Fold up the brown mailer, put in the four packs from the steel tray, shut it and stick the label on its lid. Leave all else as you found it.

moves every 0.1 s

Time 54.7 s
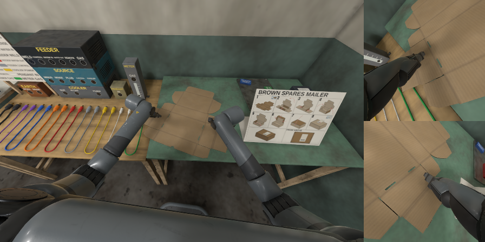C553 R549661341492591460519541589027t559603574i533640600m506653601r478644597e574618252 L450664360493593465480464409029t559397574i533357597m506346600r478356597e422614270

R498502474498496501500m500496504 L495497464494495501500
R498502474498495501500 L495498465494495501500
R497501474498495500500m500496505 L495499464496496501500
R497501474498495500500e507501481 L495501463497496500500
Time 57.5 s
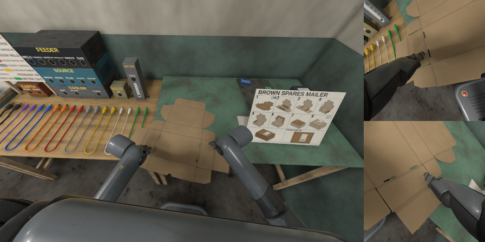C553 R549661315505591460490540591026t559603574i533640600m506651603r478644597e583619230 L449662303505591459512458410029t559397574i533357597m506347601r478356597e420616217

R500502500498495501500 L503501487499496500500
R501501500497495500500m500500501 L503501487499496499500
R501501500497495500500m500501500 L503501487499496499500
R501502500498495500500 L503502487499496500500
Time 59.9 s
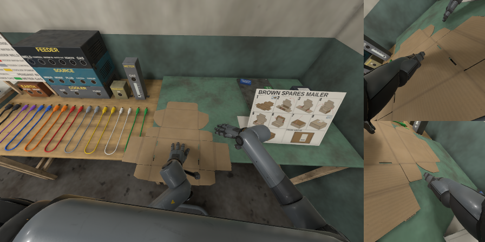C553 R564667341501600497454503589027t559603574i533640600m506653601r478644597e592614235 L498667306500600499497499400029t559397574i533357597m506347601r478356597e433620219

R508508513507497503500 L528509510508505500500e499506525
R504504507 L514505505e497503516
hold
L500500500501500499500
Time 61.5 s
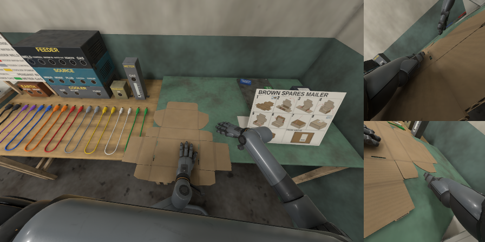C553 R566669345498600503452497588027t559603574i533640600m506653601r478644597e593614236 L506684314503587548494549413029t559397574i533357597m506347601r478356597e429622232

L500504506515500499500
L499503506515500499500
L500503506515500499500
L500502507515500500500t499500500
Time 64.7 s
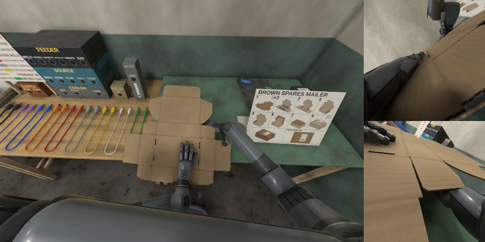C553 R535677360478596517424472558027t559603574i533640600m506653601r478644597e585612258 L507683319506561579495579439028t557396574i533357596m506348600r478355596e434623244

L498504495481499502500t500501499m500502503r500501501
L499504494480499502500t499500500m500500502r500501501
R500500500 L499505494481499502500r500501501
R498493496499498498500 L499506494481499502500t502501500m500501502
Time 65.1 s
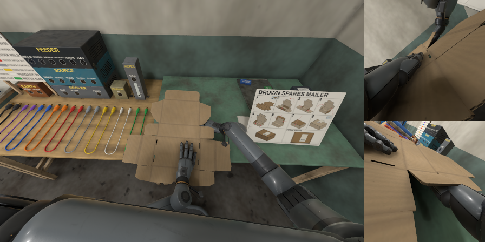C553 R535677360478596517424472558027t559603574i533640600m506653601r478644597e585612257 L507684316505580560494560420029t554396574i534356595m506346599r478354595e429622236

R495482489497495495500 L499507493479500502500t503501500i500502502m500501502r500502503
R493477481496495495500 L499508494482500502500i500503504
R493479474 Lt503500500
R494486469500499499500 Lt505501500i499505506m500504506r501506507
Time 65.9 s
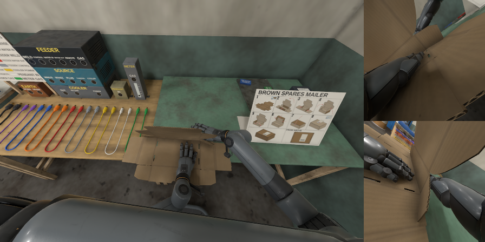C553 R533668342482596521420473554024t549606574i533640600m506653601r478644597e593614239 L507683313505590544494544411029t557396573i533356595m506346601r478356596e430622230

R499515484t510497500 Lt503501501m500504504r500504504
Rt508497500 Lm500502502r500504504
Rt506498500 Lt501500501m500503503
Lm500504504r500503504
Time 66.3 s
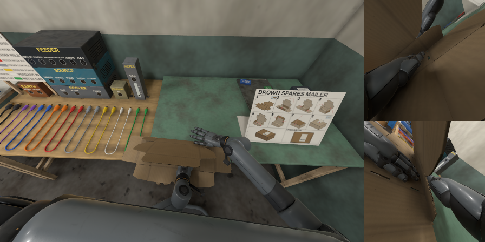C553 R532671338484596524419473552027t560603573i533640600m506653601r478644597e593614234 L507684313504590544494544411029t559397574i533357596m506347601r478356597e430622230

R500502500t503498500
Lt499500500r501504505
Lr500504504
Rt500500501
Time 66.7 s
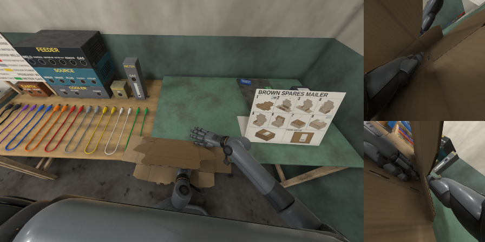C553 R532671338484596524419473552028t560602574i533640600m506653601r478644597e593614234 L507684313504590544494545411028t558397574i533358597m506347601r478356598e430622230

R500502499t499501501 Lt500499500
Rt500500501 Lm500503504r500503504
Rt502499500
Lt499500500
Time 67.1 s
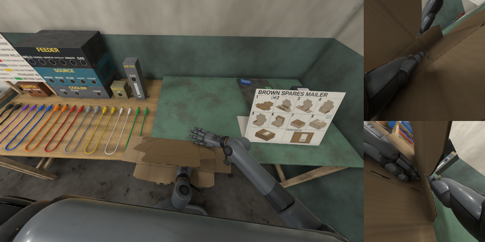C553 R532671338484596525419473552027t558603574i533640600m506653601r478644597e593614234 L507685313503590544494545411029t560397574i533357597m506347601r478356597e430622230

Lr500503503
Lt498499501r500502502
hold
Rt501500499 Lr500503503
Lm500503503
hold
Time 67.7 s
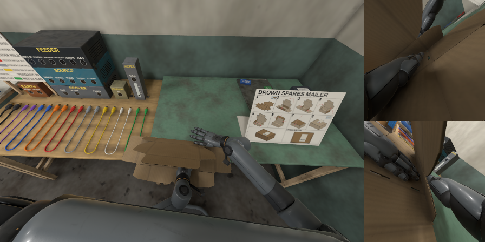C553 R532671338484596524419473552027t559603574i533640600m506653601r478644597e593614234 L507684313504590544494545411028t557396574i533357597m506347601r478356597e430622230

Rt501500500
hold
R501498507497499500500i500500499 Lt502501500
R502492519491500501500e498498525 Lm500503504
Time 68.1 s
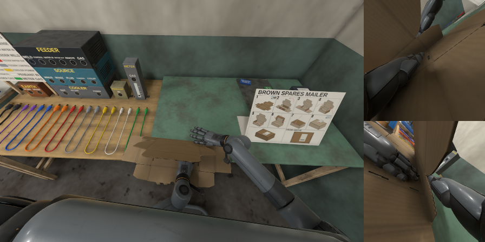C553 R532670340484596521419475553026t559603574i533639601m506653601r478644597e593614236 L507684313504590544494544411028t557396574i533357597m506347601r478356597e430622230

R503490528490500501500e496497534
R502495530493500501500i501504495
R502501530497500500500 Lt503501499m500502502
R503506529499500500500
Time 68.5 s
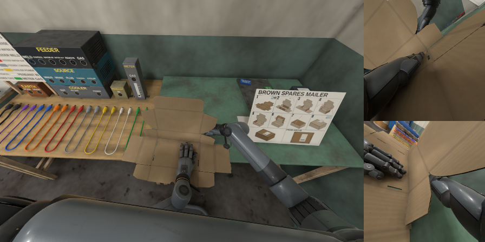C553 R533669351483598512419479555027t560603574i533640601m506653601r478644597e590612250 L507684313504590544494544411028t557396574i533357597m506347601r478356597e430622230

R511508525499504499500t499500501 Lt502501500r500502503
R525506519498510497500 Lt503501500m500504503
R537502506497516496500t499500500 L497498498t504501500
R544497488496519496500t498501500 L493481495497500501500r500501502
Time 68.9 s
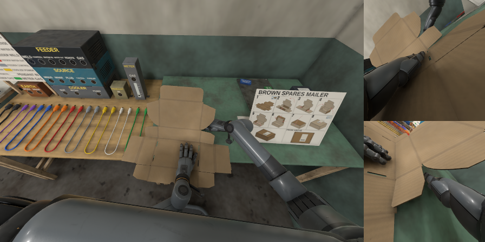C553 R545671356489599510429485569027t559603574i533640600m506653601r478644597e590611253 L506683312503590543493543410027t561398574i533359598m506349603r478357599e429621228

R546493477495520495500 L483469486500499500500t499500500m500504505r500502502
R545491473494520495500 L471466472504499500500i500499498m500498499r500500499
R537488469495514495500t501500500 L463469465506500500500i500497497m500497497r500498497
R525481464496502496500 L463472466507500499500
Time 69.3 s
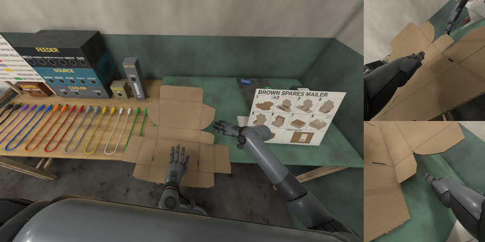C553 R563666344497600504447495584027t559603574i533640600m506653601r478644597e596611237 L493668301504587549494549413028t558397574i533358597m506348603r479359602e416615218

R514476460497490497500t499500500e524484470 L469477471506500499500i500498498m500498498
R505472457498482498500t497501500 L477483478505499500500
R500471456498479499500 L485489486t499499500
R499472458498479500500t499501500 L494495494501500500500
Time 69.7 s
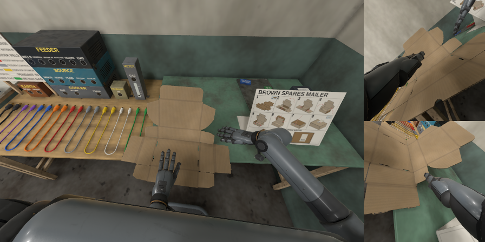C553 R566653325500600502427498568026t557604574i533640600m506653601r478644597e607602225 L485662292504584554494554416029t558397574i533357596m506347601r478359601e405605212

R499476464498481500500
R499481472498485500500
R498489482498490500500t498501500
R499495492t496501500
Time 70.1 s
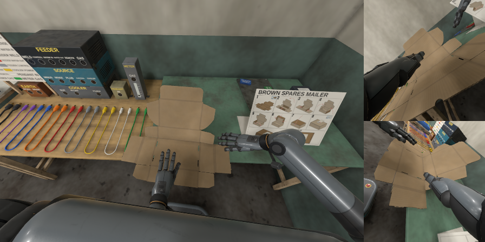C553 R566647314500600500415500553027t558603574i533640600m506653601r478644597e614594219 L485662292504584554494554416028t558396574i533357596m506347601r478359601e404605212

R499499499
Rt501500500
Rt502499500
hold
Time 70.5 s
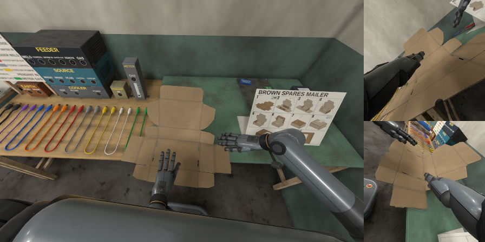C553 R566646314500600500415500553027t558603574i533640600m506653601r478644597e614594219 L485662292504584554494554416028t558396574i533357596m506347601r478359601e404605212

hold
R500499499
hold
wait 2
Rt504498501i500502497
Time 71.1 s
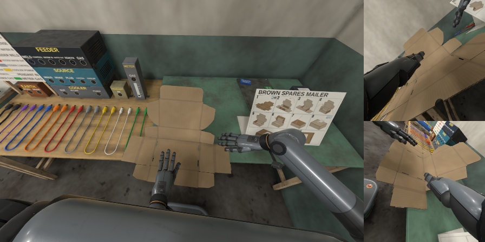C553 R566646314500600500415500553027t558603574i533640600m506653601r478644597e614593219 L485662292504584554494554416028t558396574i533357596m506347601r478359601e404605212

Rt524477512i500499500m500497503
Rt526440530i500497502m500491505r500498501
Rt499405540i499495503m500486505r501493505
Rt450390527i499493503m500483503r501492504
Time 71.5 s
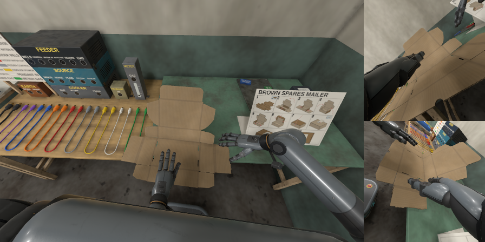C553 R566646314500600500415500553073t583550603i532636605m506643607r478641600e614593219 L485662292504584554494554416028t558396574i533357596m506347601r478359601e404605212

Rt439419508r501491504
Rt456453490m500494499
Rt480480488r500496501
Rt490488490m500499500
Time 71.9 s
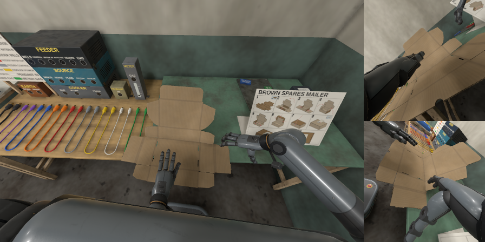C553 R566646314500600500415500553096t523468611i532630607m506631607r479632604e614593219 L485662292504584554494554416028t558396574i533357596m506347601r478359601e404605212

Rt494495495
Lt503502501i500501501r500496495
Lt519516508i500503503m500503502
Lt528551526i499508507m500509506r500501500
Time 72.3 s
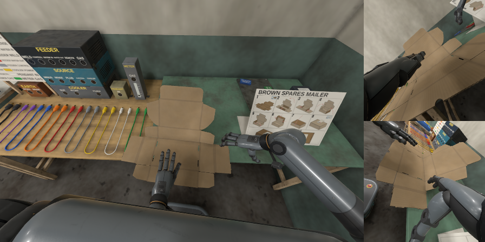C553 R566646314500600500415500553096t517463606i532630606m506631608r480631604e614593219 L485662292504584554494554416031t564400575i533358597m506348602r478358600e404605212

Lt508587539i499511508m500514505r501506503
Lt462609533i499509507m500514503r501508503
Lt438591511m500512500r501511504
Lt450553496i500502501r500502498
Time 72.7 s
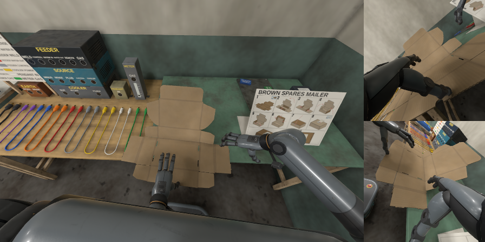C553 R566646314500600500415500553096t517463606i532630606m506631608r480631604e614593219 L485662292504584554494554416096t547511619i532369606m506366608r479368605e404605212

Lt472527487r500501499
Lt488514491m500501500r500500498
Lt493508492r500501500
Lt497502497
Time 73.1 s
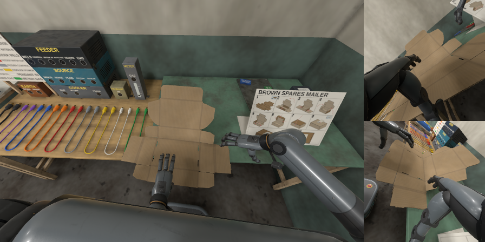C553 R566646314500600500415500553096t517463606i532630606m506631608r480631604e614593219 L485662292504584554494554416096t518536608i532370606m506369607r479369604e404605212

hold
R497500501t500502501i500497502m500498502r500498502 Lt499498500i500502502m500502502r500502502
R481503504500498499500t500506506i499492507m500492507r501492507 L498503499503500500500t500494505i499508507m500508507r501508507
R462506508500496499500t500511510i499488510m500488510r501489510 L495507496505501500500t500489509i499511510m500512510r501512510
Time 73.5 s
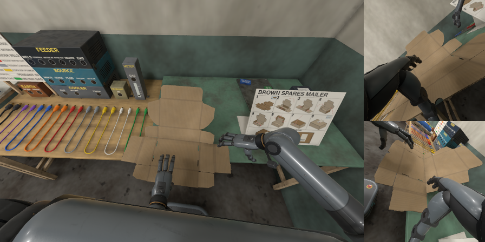C553 R560647315501600500414501552096t517467610i531625611m506626612r480626608e613595221 L484663292504582557494557418096t517533610i531375611m506374612r480374608e404605213

R449507512499495499500t500511508i499488509m500488509r501488509e483523529 L493511495507502499500t500488508i499512509m500512509r501513510
R443508513499494499500t500511506i499494504m500494504e478526534 L492512496508502499500t500488507i499512508m500512508r501512508
R440508513500494499500t500502501i499494504m500495504r501494504 L494509500507502499500i499507504m500505503r501506504
R440508513500494499500m500496503 L496506505506501499500t500495503i499504503m500504503r500504502
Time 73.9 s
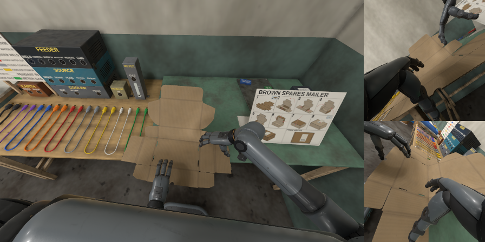C553 R535651320503600498410503544096t517477617i530615618m506616620r481615616e605605235 L482666291507576565492565425096t517519619i530387620m506386620r481387618e402605216

R441509513500494499500m500497502 L498503508503501500500t500504498i500501500m500501500
R443511513500494499500t500500499 L500500510t499499501i500507503m500505502
R454524510500496499500t500502500 L501499509500500500500t500502499i500501501m500501501
R470537506500497499500t500504501 L501499507t500500499i500499500
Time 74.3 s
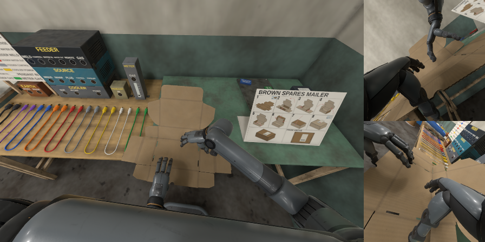C553 R513659325505600497407506537096t517477617i530613620m506614621r481614617e592612250 L482667295507574566492567426096t517520619i529390621m506388622r481388618e402606218

R486537502t499502501i500499500m500499500 L501498506t500497501i500499500m500499500
R497529500t499505502i500497501m500498500 L502496506t500497501i500499500
R502518499t500501501i500501500m500500501 L501486506498500500500i500499499
L501473508495500501500i500502501m500502501r500502501
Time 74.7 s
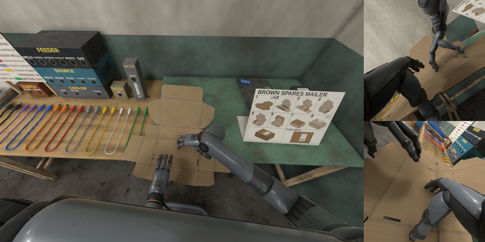C553 R510666327502600501407502536096t517480618i530612620m506615619r481614617e587614252 L482663298507576565492565425096t516519618i530389621m506388622r481388618e401606220

L501469516488499502500t501495502i500505502m500502500r501507503
R502514498 L501470523481499502500t500492503i500506503r501507503e503498490
Rm500498503 L502476526479499502500m500501500e509505497
Ri500499499m500497503 L503486525479500502500e514513505
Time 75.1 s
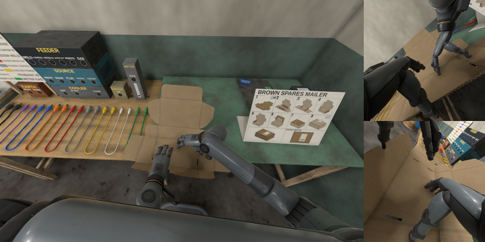C553 R510667327501600502407500537096t517480618i530613620m506616619r481614617e587614250 L482653305504591542491542410096t516517619i529394624m506390622r482395621e402605216

R502513497496499495500 L503494523480500502500r500501500e515517514
Rm500496504 L502498521481500502500t501492503i500502501m500502501r500502500e514518522
Ri500501500 L502500519481500502500t501492503i500503501e514517528
L502502518481500502500t501491503i500504501m500503501
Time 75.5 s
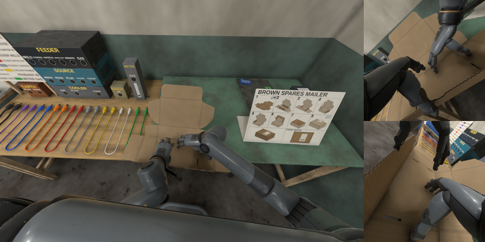C553 R510666327500600502407499536096t517480618i530613619m506615620r481614617e588614250 L483653312502599515489515402096t516513621i529397625m506392623r482397621e408612225

L502504518481500503500t501489503i500505501m500504501r500502500
Rm500496503 L501507517481500503500t501489503i500504501m500504501r500502500
R503513496 L502508517480500503500t501483504i499509501m500509501r501507500
L502510516479499503500t500485504i499509501m500508501r501508500
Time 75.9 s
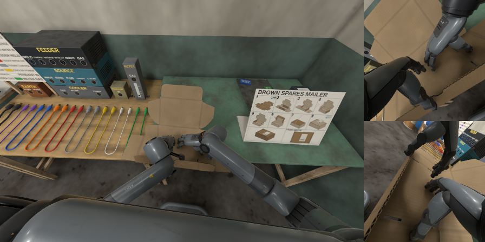C553 R510666327500600502407499537096t517480618i530613619m506615621r481614617e588614250 L484656317498599486489486402084t516503624i528406626m506399625r483402621e415618239

L501512515476499503500t501487502
L500513513473500503500t501489501i500504500m500504500r500503500
R503513497m500495503 L500513512472500503500t501490501i500503500m500503500r500502500
L500513511473499504500t501490501i500504500m500503500r500502500
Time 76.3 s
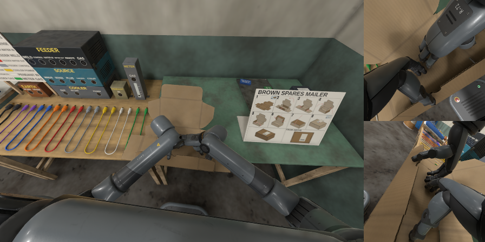C553 R510666327500600502407499537096t517480618i530613619m506615621r481614617e588614250 L484660320494585448490448415071t516495626i527412626m506405625r483407621e426620255

L500511504483499503500t501489500i500504500m500503500r500502500
Rm500494503 L498511495493500501500t501488499i500504499m500502500r500502500
L497512492t501488499i500504499m500501500r500503500
Lt501487498i500505499m500502501r500505500
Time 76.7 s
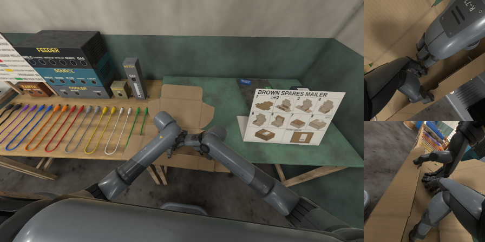C553 R510666327500600502407499536096t517480618i530613619m506615621r481614617e588614251 L484662320493581442490441420056t517487625i527418625m506412623r484410621e429620260

Lt501484497i499508499m500505501r501507500
Rm500493503 Lt501482496i499511498m500507500r501509500
Lt502483496i499513498m500510500r501512500
Lt501489498i499507499r501512500
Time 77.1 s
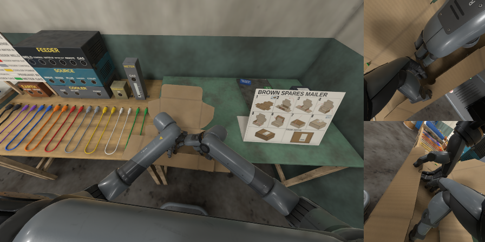C553 R510666327500600502407499536096t517480618i530613619m506615621r481614617e588614250 L484662319493580440490440421034t517477623i526431623m506423623r485422621e429621259

Rm500493503 Lt501495499i500501500m500504500
Lt500507501i501491501m500499501r500499500
Rm500493503 Lt500513501i501486501m500492501r499490500
Rm500493503 Lt500516500i501486501m500490501r499488500
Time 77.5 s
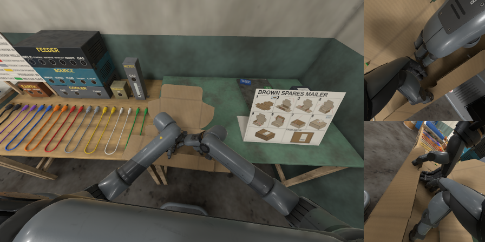C553 R510666327500600502407499536096t517480618i530613619m506615621r481614617e588614250 L484663319493580440490439421049t517489624i526424624m506424624r485421621e429621259

R504507497496500495500m500492503 Lt500512500m500488501
R507490498495502497500 Li501491501m500488501
R507485499496502498500 Li501490500m500488501
Rm500500499 L498505501499499501500t501497500i501489500m500488501r500498500
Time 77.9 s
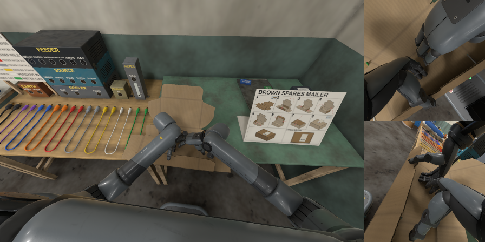C553 R512662326502600499408502539096t517480618i530613619m506607623r481614617e589613250 L484662318493580440490440421063t516499623i526421625m506419624r484416621e429621259

Rm500505498 L498506501t501495500i501488500m500488501
Rm500506498 Lt501494500i501488500m500488501
Lt500493500i501487500m500487501
R500501502500500500500 L500501502500500500500i501486500
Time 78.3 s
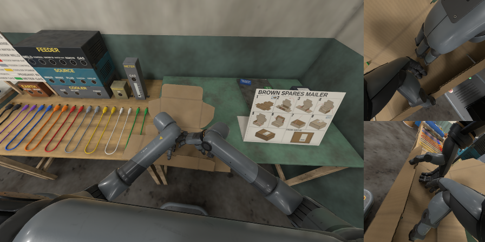C553 R512662326503600499408503538096t517480618i530613619m506613621r481614617e589613251 L484662319493580441490440420061t517495623i527418625m506417624r484415621e430621259

Lt500493500m500487500
Lt500494500i501489499m500491500
Li501491499
Lt500494501m500495501
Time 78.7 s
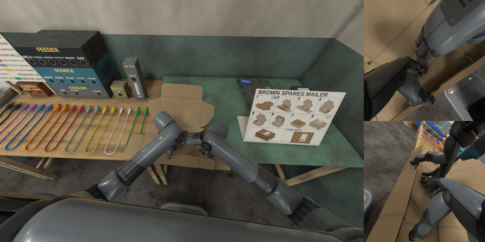C553 R512662326502600499408503538096t517480618i530613619m506613621r481614617e589613250 L485661319494581441490441420064t517492623i527413625m506411624r484415621e430621259

R507496503500506504500t500507503i499495503m500494503r501494503 L498508500498499501500i501493499m500496501
R519487507499516510500t500512505i499489505m500489503r501488504 L497514500497498502500m500497501
R528484509499522515500t500512505i499488505m500488503r501488503 L496516499496498502500m500497501
R530489510500523516500t500509503i499489503m500490501r501490501 Li501492500m500496502
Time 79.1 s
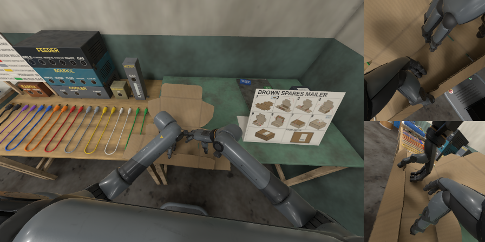C553 R520657329485599500420489560095t517491623i529602624m506602624r482602621e592613242 L484662320494580441491440420060t516492624i527417624m506415624r484415621e430620260

R528494510500523516500t500508501i499492501 Lt501495500i501490500m500495502
R527495510500522515500m500495500r500495500 L495514496
R527495510500522515500t499504500i500496500m500495500r501494500
R527496510500523515500t499500500i500501500m500499500 Li501488500
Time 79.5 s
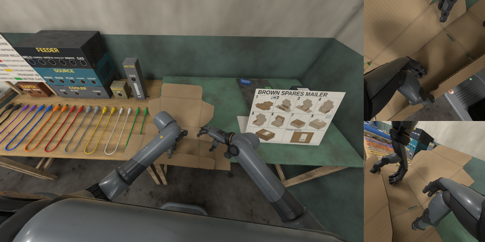C553 R532654333463593508450473582080t517498624i528595625m506595624r483595621e592614228 L484662320494581441491441420058t516491624i527418624m506416624r484415621e430620259

R527496509500523515500t500507501i500496500m500498500 Lt501495499
R526495509500523515500t500501500i500498500m500498500e480507473 Li501487500
R526495509500523516500t500504500e475508475
R526496509501523516500t500513500i500493501m500495500 Lt501496500i501486500m500493502
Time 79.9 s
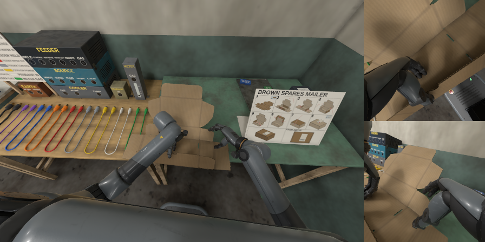C553 R543651337447581524489465593075t517502624i528593625m506593624r483593621e584617216 L485662320494581441491441420058t517490623i527417625m506415624r484415621e430620259

R526496509500522514500t500499500i500499500m500499500
R524496508500521513500t500496499i500501499m500501500
R517497507500516510500i500504499 Lt501497500i501485499
R507500504500508505500
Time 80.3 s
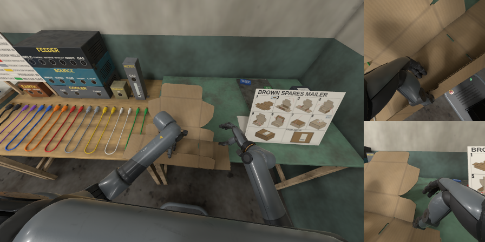C553 R552648340442572539520466592075t517501624i528593624m506593624r483593621e573620210 L485662320494581442491441420058t517490623i527417625m506415625r484415621e430620259

hold
R499501502 Li502484499
Lt501497501
hold
